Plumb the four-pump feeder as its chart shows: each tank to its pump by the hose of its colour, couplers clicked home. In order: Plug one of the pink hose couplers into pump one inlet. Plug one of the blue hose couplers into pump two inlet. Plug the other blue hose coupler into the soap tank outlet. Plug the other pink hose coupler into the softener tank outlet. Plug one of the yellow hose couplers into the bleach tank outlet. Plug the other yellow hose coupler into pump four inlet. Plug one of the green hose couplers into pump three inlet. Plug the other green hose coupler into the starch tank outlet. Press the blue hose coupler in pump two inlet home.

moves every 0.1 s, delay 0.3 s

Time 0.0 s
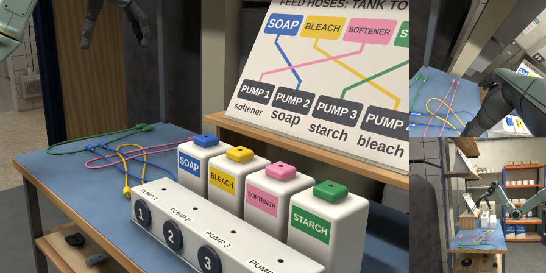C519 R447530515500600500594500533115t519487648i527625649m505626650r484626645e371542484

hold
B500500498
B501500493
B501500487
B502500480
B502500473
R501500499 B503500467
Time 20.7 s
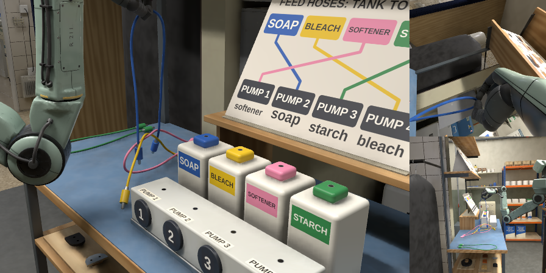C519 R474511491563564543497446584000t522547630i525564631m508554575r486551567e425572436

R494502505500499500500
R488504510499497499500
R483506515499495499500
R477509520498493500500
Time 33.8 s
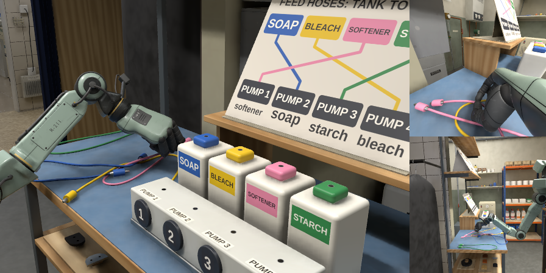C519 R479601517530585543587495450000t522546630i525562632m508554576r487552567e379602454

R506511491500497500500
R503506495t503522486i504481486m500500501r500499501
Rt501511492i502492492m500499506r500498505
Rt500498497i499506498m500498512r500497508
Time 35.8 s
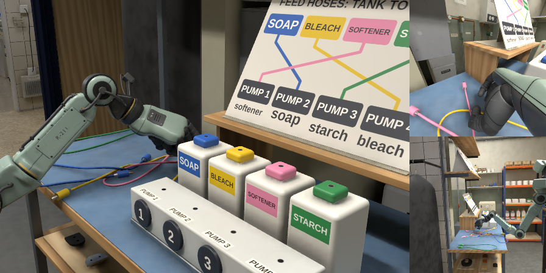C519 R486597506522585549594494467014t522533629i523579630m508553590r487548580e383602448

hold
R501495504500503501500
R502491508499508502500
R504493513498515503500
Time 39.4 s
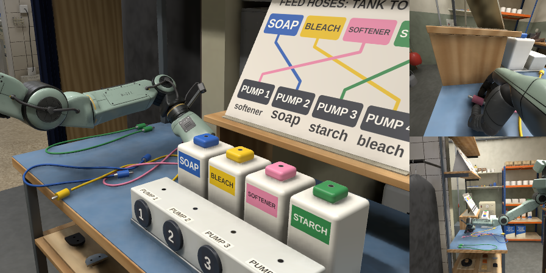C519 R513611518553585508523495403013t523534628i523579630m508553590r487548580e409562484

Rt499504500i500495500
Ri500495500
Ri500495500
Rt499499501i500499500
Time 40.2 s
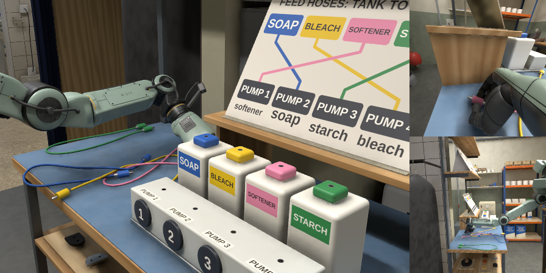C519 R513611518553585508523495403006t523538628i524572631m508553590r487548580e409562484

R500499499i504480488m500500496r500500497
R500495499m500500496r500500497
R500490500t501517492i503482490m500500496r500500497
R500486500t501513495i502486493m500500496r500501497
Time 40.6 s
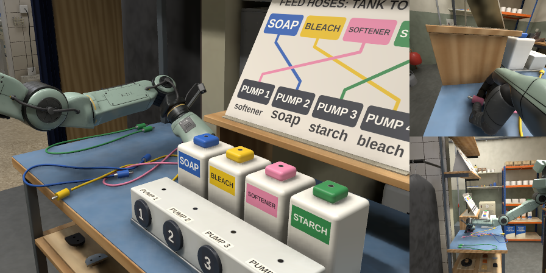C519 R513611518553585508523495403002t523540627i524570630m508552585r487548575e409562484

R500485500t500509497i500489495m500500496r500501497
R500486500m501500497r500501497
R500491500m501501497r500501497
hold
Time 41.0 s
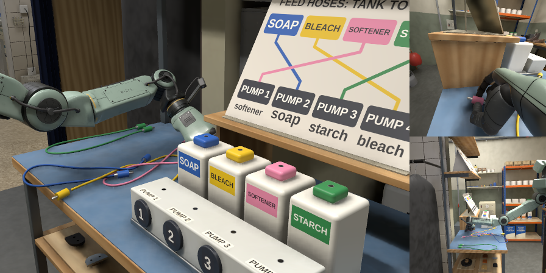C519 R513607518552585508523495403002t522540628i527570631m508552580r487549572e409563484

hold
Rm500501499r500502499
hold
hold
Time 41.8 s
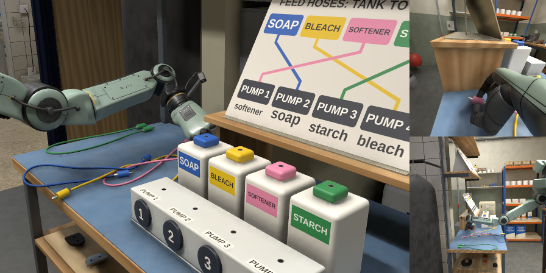C519 R513603518552585508523495403003t522539628i524570631m509554575r487552567e409562484

R488455501499495502500t502511495
R487456500497491503500t502513494i503486492
R486458497495487503500t502516493i503484491
R485459495494484503500t503518492i504482490
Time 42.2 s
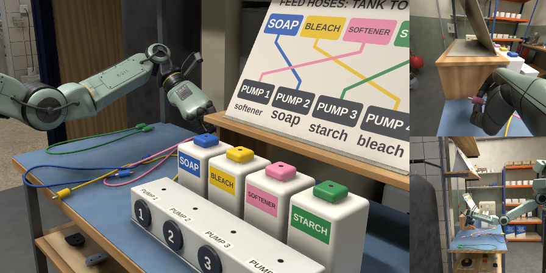C519 R510587519552585509525495403003t522539628i524570631m509554575r487552567e408563485

R484461492493481502500t503520490i504480488
R483463488491479502500t503521489i504479487
R483467484489477501500
R485471482487476500500i504479487
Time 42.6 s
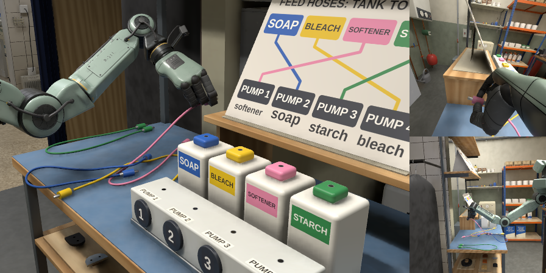C519 R504571518547588513542491410003t522540628i524570631m509554575r487552567e406566484

R486476480486477499500
R487480478485478498500
R488485476484479497500
R489488475483480497500
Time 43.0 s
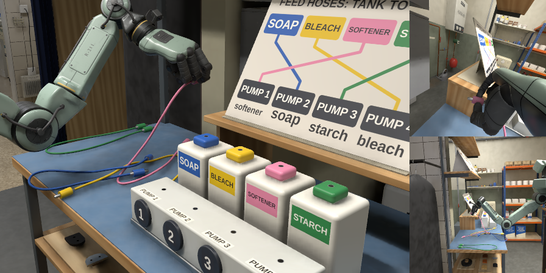C519 R496555510540591513573476436003t522540628i525570631m509554575r487552567e404573479

R490491474483480497500
R491494473482481497500
R492498470481482497500
R492500469480483497500
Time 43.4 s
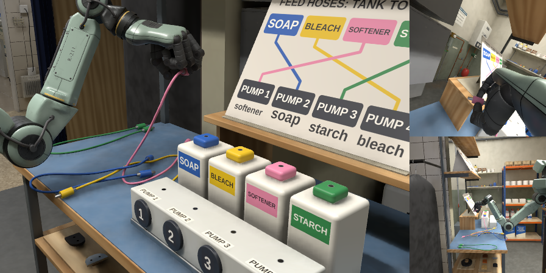C519 R491548499542591503587461470003t522540628i524570631m509554575r487552567e402579473

R493503468479483497500
R494506466479484497500
R494509465479485497500
R495512463478485496500
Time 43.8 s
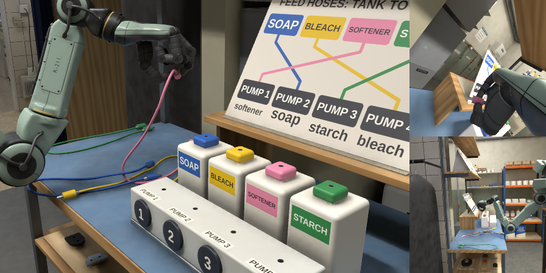C519 R487547487546588491589454503003t522540628i524570631m509554575r487552567e401586464

R496515462478486496500
R497518461477487497500t503520491i504480488
R497522460477487497500t503518492i504482489
R498526459477487496500t503516493i503484491
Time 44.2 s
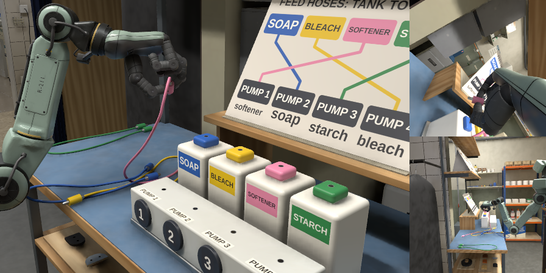C519 R485551469557578473579457544003t522540628i524570631m509554575r487552567e397594452

R499530459477488496500i503483490
R499535461478490496500t503515493i503484491
R499537465480491496500t503518492i500482489
R500535474485493497500t503520490i502480487
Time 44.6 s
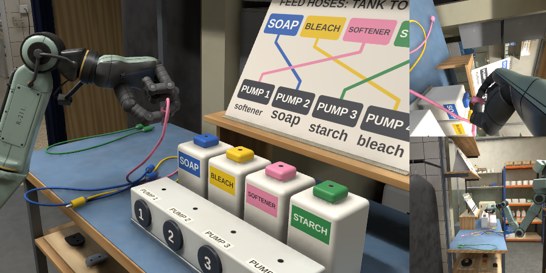C519 R484561450567562460566474571003t522540628i527570631m509554575r487552567e387602438

R501530483490496498500t503521489i504479486
R501522492495498499500t503519491i503481488
R500514497t502515493i502485491m500501499r499500499
R500507499t502510496i501489494m500501498r499501499
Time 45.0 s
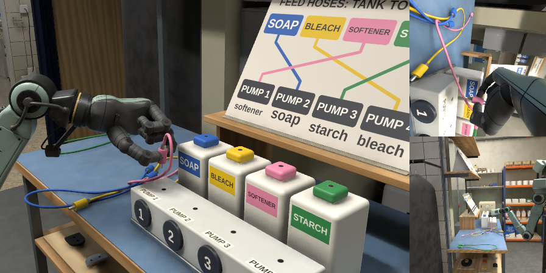C519 R484576436576547455555492583003t522540628i525570631m509554575r487552567e370609428

Rm500500499r500500499
Rt502509496
Ri502489494m500499501r500499501
R500501500499500499500t501510496
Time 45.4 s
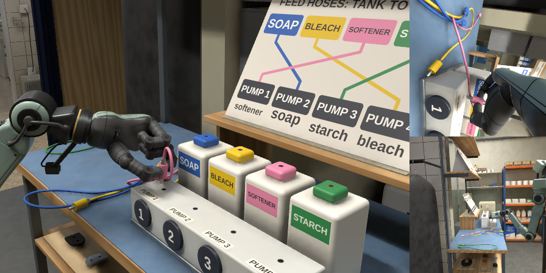C519 R484581435576546454554494584004t522540628i524570631m509555574r486553566e363611427

R500502500498500496500
R499504500498500494500
R499504500498500492500
R499504500498500493500
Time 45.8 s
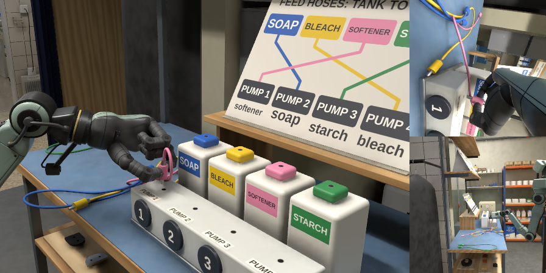C519 R485581435577544454554494584004t523539628i524570631m509554575r486552567e363611427

R500504500498500496500t501512495i502488493m499500501
R500506500t501510496i502490494
R500507500
R500507500
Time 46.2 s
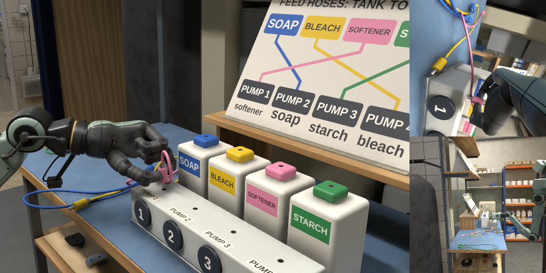C519 R484583435581535452553491584004t522539628i524570631m509554575r486552567e356612426

R500507500501500499500i502489494
R500509500502500499500t502513495i502487493
R500510499502500499500t503515494i503485492
R500510498503500499500t504517492i504483490
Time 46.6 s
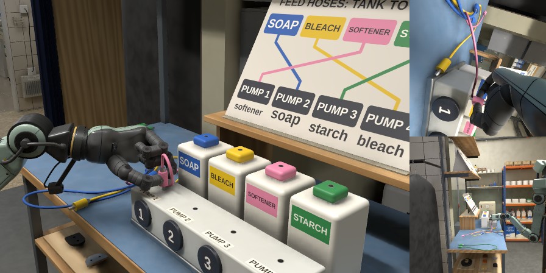C519 R484585435581534452553490584003t522539628i524570631m508554576r486552567e353612426

R500511499t504519491i504481489
R500512499502500500500t504521490i504479487
R500513499i505478487
R500514498501500500500
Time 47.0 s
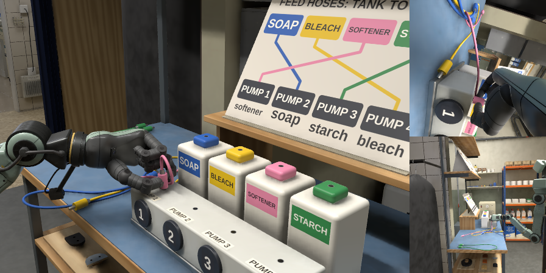C519 R484586435582534454553485584002t521540627i524570631m508554576r486552567e350612425

R501515498t506520490
R501515498500500501500
hold
R501514498500500502500
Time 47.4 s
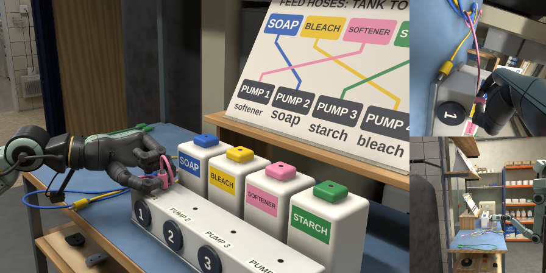C519 R484587435583533455553482583001t518542627i524571631m508554576r486552567e349612425

hold
hold
R501513497502500500500
R502513496505500498500
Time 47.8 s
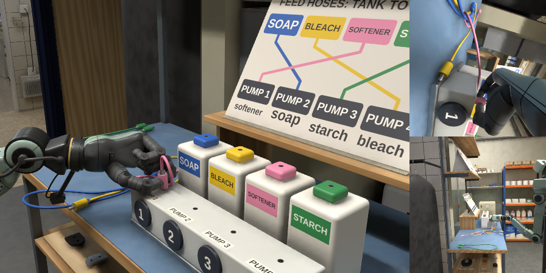C519 R484587435583533455553480583001t517542627i524571631m508554576r486552567e348612425

R502513497504500499500
R501511499
hold
hold
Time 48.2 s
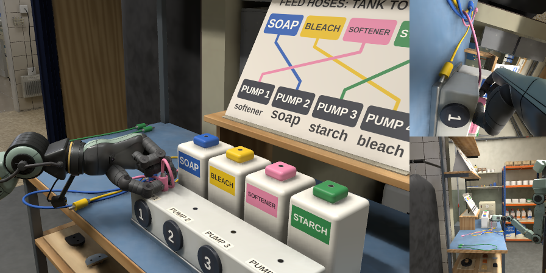C519 R484588434584534457552475582001t517542626i524571631m508554576r486552567e347612425

R501507499
R500504499
R500503500499500500500
R500501500
Rt506513494i503485491m500499503r500499503
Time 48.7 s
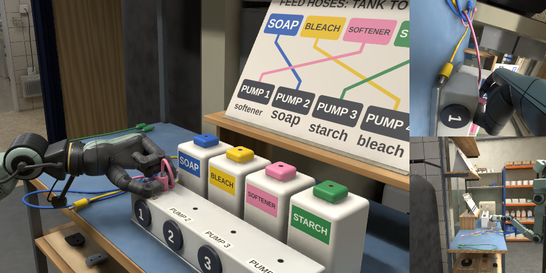C519 R484588434584534457552474581001t517542627i524571631m508554576r486552567e346612425

Rt505501499i501498497m500500507r501497507
Rt504493502i499508499m500497510r500499509
Rt504492502i499509499m500499510r500499507
Rt504492502i499509500m500500506r500499506
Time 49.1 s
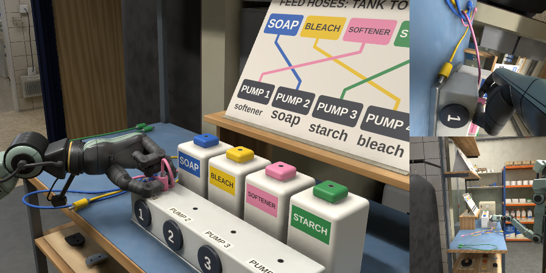C519 R484588435584534457552475582001t518542627i524570631m508554576r486552567e346613425

Rt503493502i499504501m500500503
Rt504494502i500500501m500501502
R499502499t504494501
R494502502501500500500t504495501
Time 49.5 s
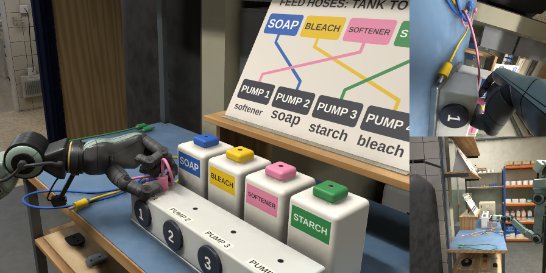C519 R484588435584534457552475582011t520536628i523579630m508552588r486549577e346612425

R490502505
R489500508502499502500
R491497511502497505500t504499500
R494495516504493510500t504500500
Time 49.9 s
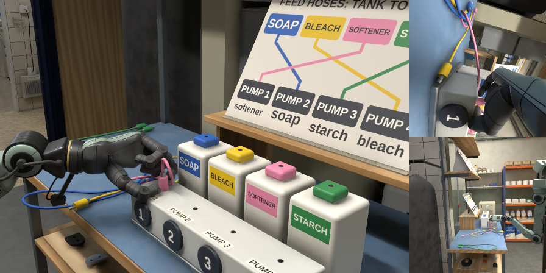C519 R483587435584534457552475582016t521531629i523580631m508553590r486548579e346612425

R496493521505488514500t502502500
R495492522505484515500t499503500
R492495521505480515500t497503499
R487497519503477514500
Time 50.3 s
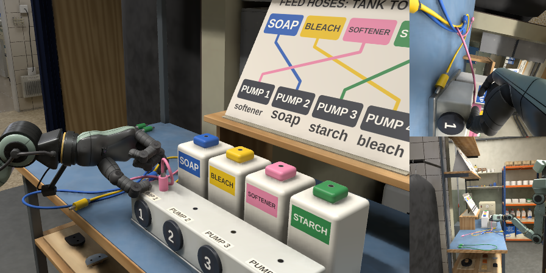C519 R479587440583542463550477584017t525530629i523580631m508553590r486548579e347612425

R482499516502476512500
R477502513501475508500
R472505511499474505500
R467507508498473503500
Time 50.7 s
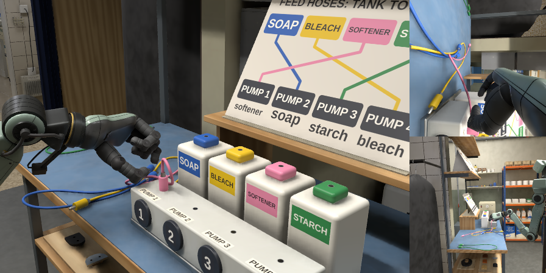C519 R475585451578561489528481594014t523533629i523580631m508553590r486548579e362611425

R463510505497473500500
R460513503496474498500
R459515501495476497500
R464516499495480497500
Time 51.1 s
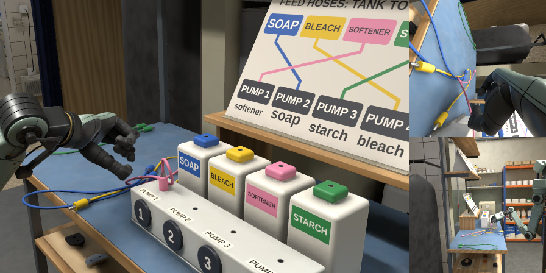C519 R463587457572567517492483598014t523533628i523580631m508553590r486548579e366610423

R472516498496483497500
R481515498497488498500
R490512499498494499500
R496507500499497500500
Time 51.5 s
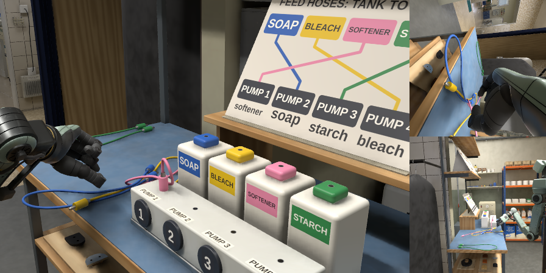C519 R445594459566565537458491590014t523533628i523580631m508553590r486548579e360611422

hold
R500500500
hold
R499501499
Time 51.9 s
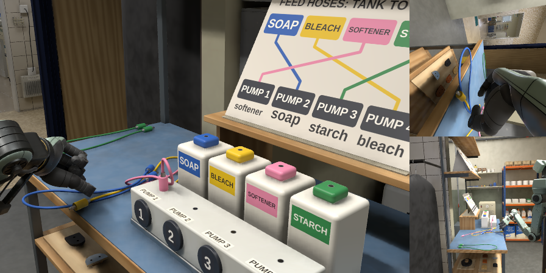C519 R440598459564564543448495585014t523533628i523580631m508553590r486548579e356612422

R497505496500499500500
R495510494500498500500
R495510493500498500500
R496509495500498500500
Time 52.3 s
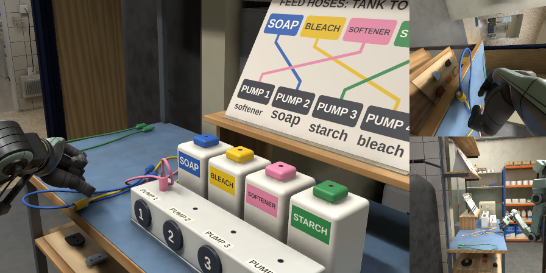C519 R440599459563565543447495585014t523533628i523580631m508553590r486548579e356612422

R497512497
R499514499
R500512500
R500509500
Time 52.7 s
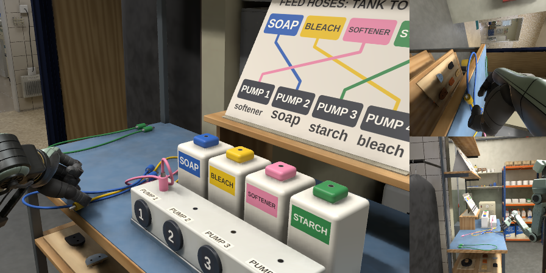C519 R437603456562564545445495583014t523533628i523580631m508553590r486548579e353612423

R500506500
hold
hold
Ri500498499
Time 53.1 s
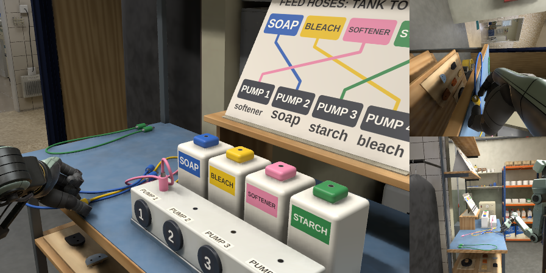C519 R437608456562564545444495583014t523533628i523580631m508553590r486548579e350612423

Rt500504500i501494499
Ri501495500
Rt500504500i501495500
Ri500495500
Rt500502500i500495500
